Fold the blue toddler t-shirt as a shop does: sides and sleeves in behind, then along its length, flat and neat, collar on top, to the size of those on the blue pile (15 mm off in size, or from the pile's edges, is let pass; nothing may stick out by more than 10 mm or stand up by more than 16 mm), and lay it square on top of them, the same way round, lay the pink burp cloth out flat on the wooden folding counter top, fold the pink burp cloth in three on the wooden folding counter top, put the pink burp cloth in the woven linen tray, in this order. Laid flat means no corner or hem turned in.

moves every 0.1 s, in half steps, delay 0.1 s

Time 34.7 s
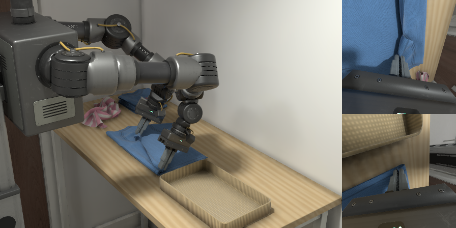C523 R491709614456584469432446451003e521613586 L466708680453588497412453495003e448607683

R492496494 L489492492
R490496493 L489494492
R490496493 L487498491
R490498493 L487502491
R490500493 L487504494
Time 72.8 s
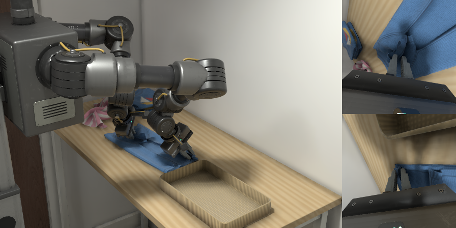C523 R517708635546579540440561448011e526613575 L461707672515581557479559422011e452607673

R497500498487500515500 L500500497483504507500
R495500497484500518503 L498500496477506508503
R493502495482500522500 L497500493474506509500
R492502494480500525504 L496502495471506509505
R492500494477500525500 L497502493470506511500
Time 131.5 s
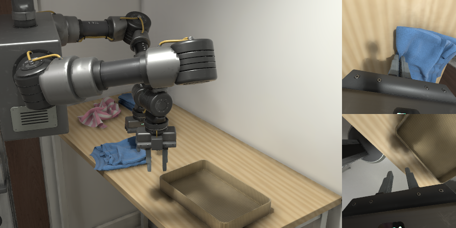C523 R490680563500600500600500508033e514582516 L471708645494600498406493467004e465608698

L496466499498500503500
L496466499499500504500
L496464499499500504500
L497462498499500504500
L494466498499500504500
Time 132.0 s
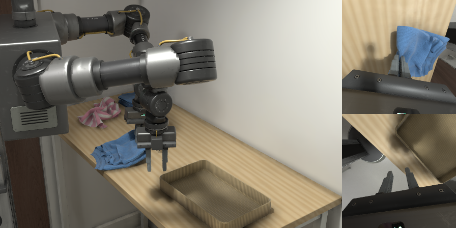C523 R490680563500600500600500508033e514582516 L470699645491600496406490467004e465602699

L496468499499500504500
L496472499498500503500
L497472498498500503500
L496478499
L498484499500500503500
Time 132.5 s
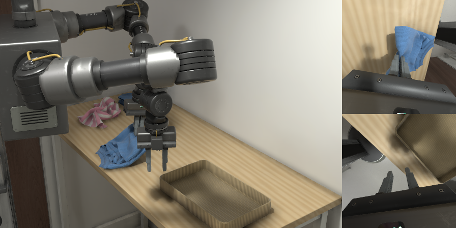C523 R490680563500600500600500508033e514582516 L469691645488599495407487467004e464597701

L498490499
Le501492498
hold
hold
hold
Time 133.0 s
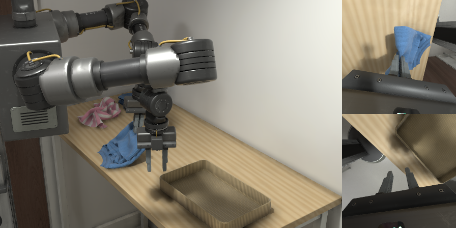C523 R490680563500600500600500508033e514582516 L469690644487599495407486467004e464594700

L499494502
L497486500499500502500
L497478500
L496474499499500502500
L494470501499498504500
L493468500
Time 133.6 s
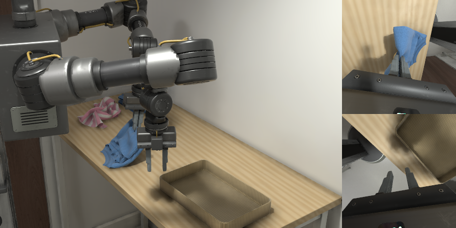C523 R490681563500600500600500508033e514582516 L468686645486599495407485467004e463592701

L493464500499498504500
L493460500498500503500
L493460500498500503500e490462507
L493458500499498504500e491464506
L491458499499498504500e492470501
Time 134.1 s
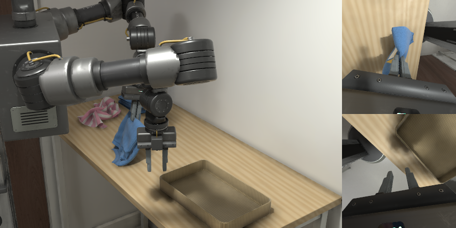C523 R490681563500600500600500508033e514582516 L466677645484598493408482466004e461585703

L493458500499498504500e489470505
L492460501499500504500
L493460500498500506500
L493462500
L493464500498498503500
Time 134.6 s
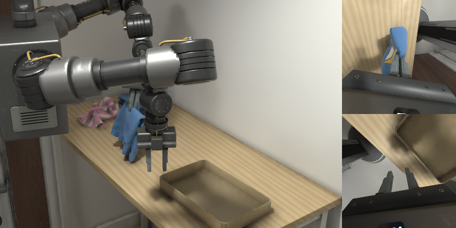C523 R490681563500600500600500508033e514582516 L464666644480598492409479465004e459577704

L493468500
L494472501498498503500
L496476499
L497482500500500503500
L498488499
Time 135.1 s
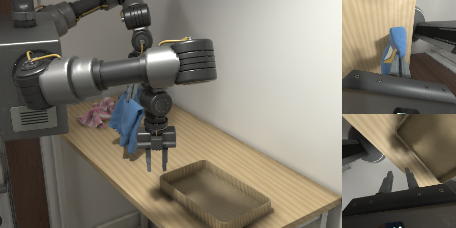C523 R490680563500600500600500508033e514582516 L463658645478597491410476464004e456572706

hold
hold
hold
hold
hold
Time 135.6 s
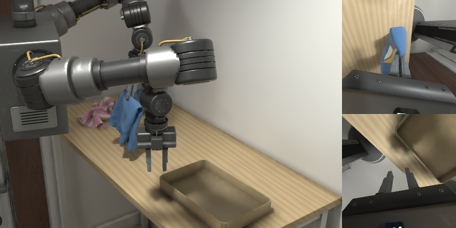C523 R490681563500600500600500508033e514582516 L463657644478597491410476465004e456571705

L500500500
hold
hold
hold
hold
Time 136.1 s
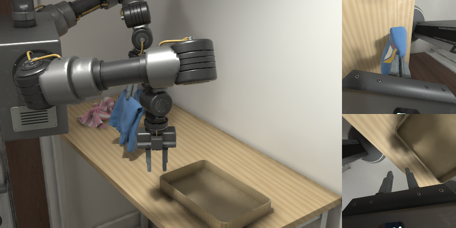C523 R490681563500600500600500508033e514582516 L463657644478597491410476465004e456571705

hold
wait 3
L503496510501490498500
L507494517502482497500
L510492524503478495500
L509490529505478493500
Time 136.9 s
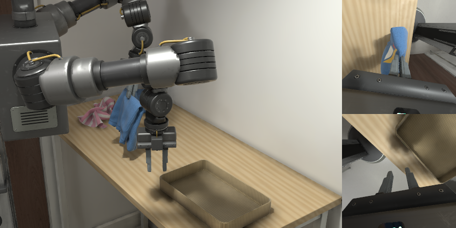C523 R490681563500600500600500508033e514582516 L464656646479597491412477459004e454571707

L511486533505478493500e475484521
L513484534505478496500e473472518
L515484538505478496500e470466515
L515484540505478493500e467472518
L515484545505478493500
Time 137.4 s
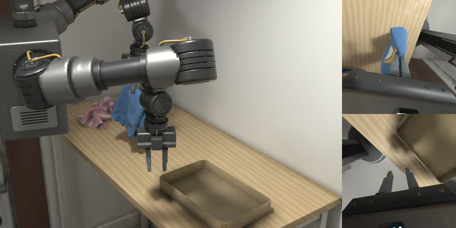C523 R490681563500600500600500508033e514582516 L467653654485599491420483442004e448566712

L515484548506478495500
L516486550505478496500
L517486549503478495500
L514486549505478493500e467484518
L513486551506478495500e466472513
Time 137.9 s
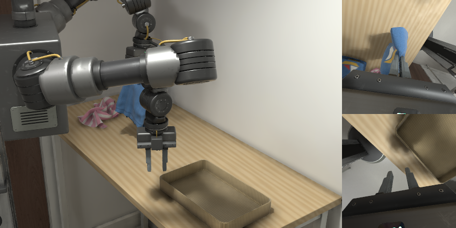C523 R490681563500600500600500508033e514582516 L471649667492599492433489427004e440563718

L512488552506478495500e468478514
L512492552505476493500e470492518
L512494555505476496500
L512496560507474497500
L511496564508474499500
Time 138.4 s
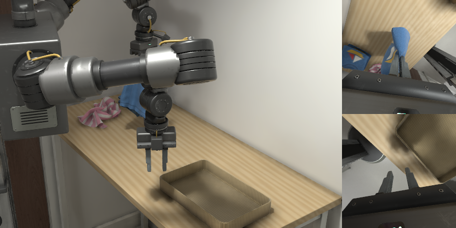C523 R490680563500600500600500508033e514582516 L474647680498600496449495414004e432560723

L510496569508472499500e477490508
L511494574508472499500e476482503
L511494579508472499500e478488507
L509494580508474499500e480498511
L507496583508474499500
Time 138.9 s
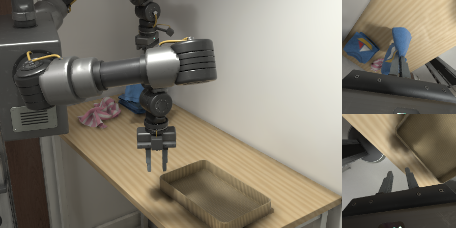C523 R490680563500600500600500508033e514582516 L477646698499600502470501404004e426558725

L507498583508474499500
L504496584508472499500
L500496583508472499500
L497496581510474497500
L493498579511474498500e487502508
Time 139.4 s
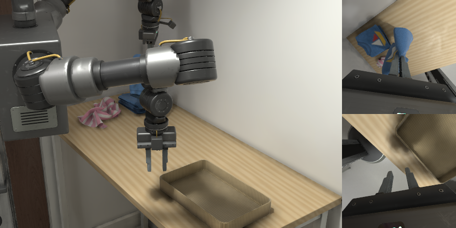C523 R490681563500600500600500508033e514582516 L478645720499600508494507400004e422560729

L490498576510472500500e488500506
L485498570508472499500e487502508
L481500565508474499500
L475500563507478500500
L473500562506482502500
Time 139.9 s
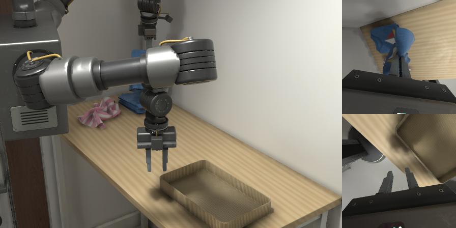C523 R490681563500600500600500508033e514582516 L475645739497599514517515403004e418561731

L470500562508484503500
L469502564508484503500
L468504563508484503500
L467506565508484503500e488506506
L468506566508484503500e492504504
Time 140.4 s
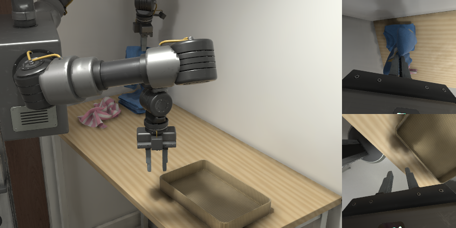C523 R490681563500600500600500508033e514582516 L467645755493598519531520407004e414564734

L469504564508484503500
L469504561508484503500
L470506560508484503500
L470506557508484503500
L472506554508484503500
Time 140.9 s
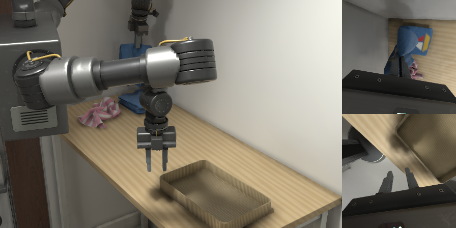C523 R490681563500600500600500508033e514582516 L459647771487596523543527414004e413566735

L475504549506484502500
L479504544506484502500
L481502538508484503500
L485502528508486503500
L491500516
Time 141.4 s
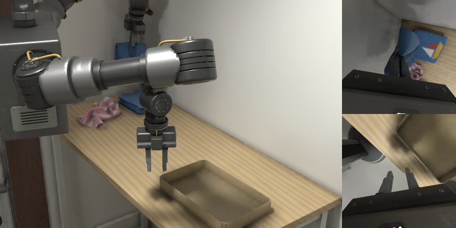C523 R490680563500600500600500508033e514582516 L453648783481595526554532422004e415570736

hold
L500498500
hold
L500500500500498500500
hold
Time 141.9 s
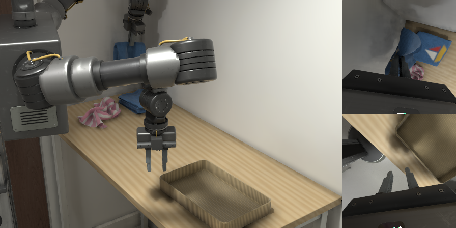C523 R490680563500600500600500508033e514582516 L451648785480594527556534425004e415570736

hold
hold
hold
hold
hold
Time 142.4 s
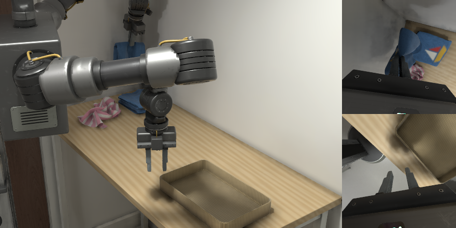C523 R490680563500600500600500508033e514582516 L451649786480594527557534425004e416570736

hold
hold
hold
hold
hold
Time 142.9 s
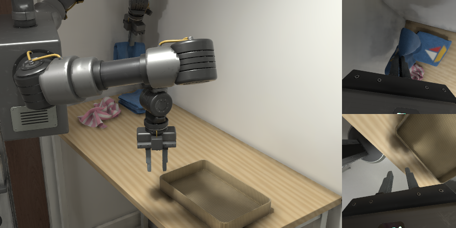C523 R490681563500600500600500508033e514582516 L451649786480594527557534425004e416570736

hold
hold
hold
hold
hold
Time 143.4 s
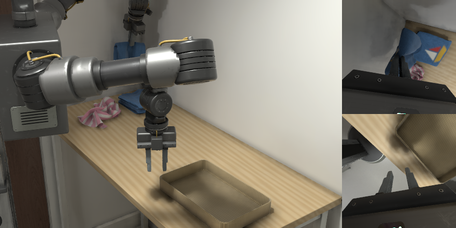C523 R490681563500600500600500508033e514582516 L451649786480594527557534425004e416570736

hold
hold
hold
hold
hold
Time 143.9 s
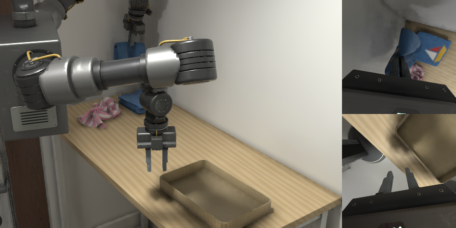C523 R490681563500600500600500508033e514582516 L451649786480594527557534425004e416570736

hold
hold
hold
hold
hold
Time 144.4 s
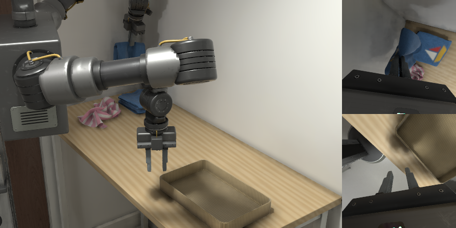C523 R490681563500600500600500508033e514582516 L451649786480594527557534425004e416570736

hold
L496502502502500501500
L493506507
L491510513503500502500
L490512515503500502500
L488514516503500502500
L486514517503500502500
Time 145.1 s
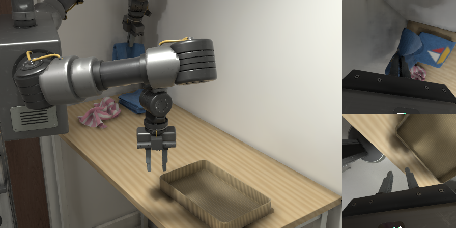C523 R490680563500600500600500508033e514582516 L450650788478593529556536425004e416572736

L486514517
L487514518503500502500
L488516516
L491516513503500502500
L493516510
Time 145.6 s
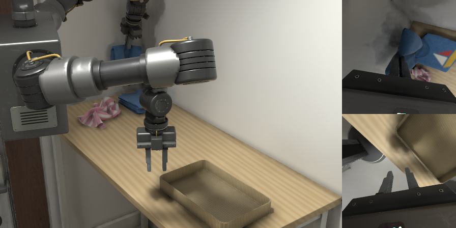C523 R490680563500600500600500508033e514582516 L447654792477592531555539426004e415575737

L495514507504500501500
L499512502
L501512496503500502500
L503510492503498502500
L507510490503498502500
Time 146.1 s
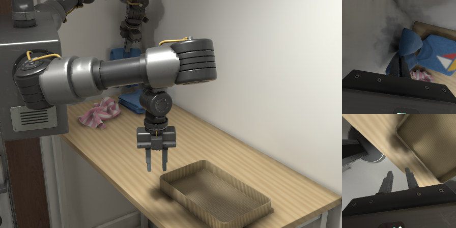C523 R490680563500600500600500508033e514582516 L446658793476591533555541427004e415577738

L508510489503500502500
L510510485
L512510484503500502500
L513510482
L511510481503500502500
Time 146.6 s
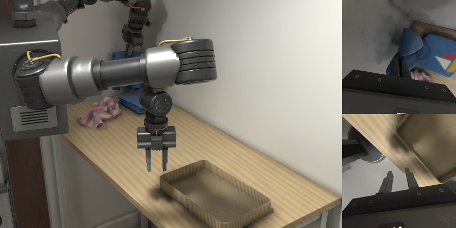C523 R490680563500600500600500508033e514582516 L448661790474590535554544428004e418578737

L513510482
L513512482503500502500
L512512484
L507506490
hold
